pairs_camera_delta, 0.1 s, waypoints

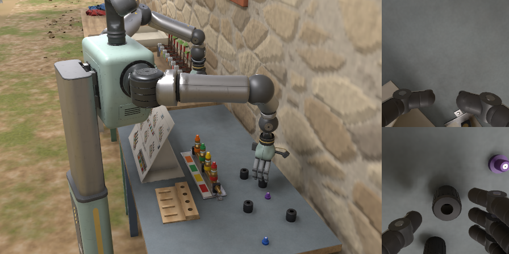R 302 193 1709, 0 90 44, -44 40 -81, 50, tips 0 -35 145, 23 33 147, 0 33 147, -23 33 146. L 39 -157 2098, 1 89 45, 91 17 -37, 20, tips 0 20 129, 23 -102 129, 0 -18 130, -23 -102 129. Base. Camera 1006, 0 -89 -45

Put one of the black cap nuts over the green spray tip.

R: position x=+0 y=+20 z=+10 rotation rx=-0.4 ry=+0.0 rz=-0.1 grip=+1 thumb thumb_x=+0 thumb_y=+0 thumb_z=-1 index index_x=+0 index_y=-1 index_z=+0 middle middle_x=+0 middle_y=+0 middle_z=+0 ring ring_x=+0 ring_y=+0 ring_z=+1 | L: position x=+0 y=+1 z=+0 rotation rx=+0.0 ry=+0.0 rz=+0.0 thumb thumb_x=+0 thumb_y=+0 thumb_z=-1 index index_x=+0 index_y=+0 index_z=+0 middle middle_x=+0 middle_y=+1 middle_z=+0 ring ring_x=+0 ring_y=+0 ring_z=+0 | base forward=-1 left=+0 turn_left=+0.0
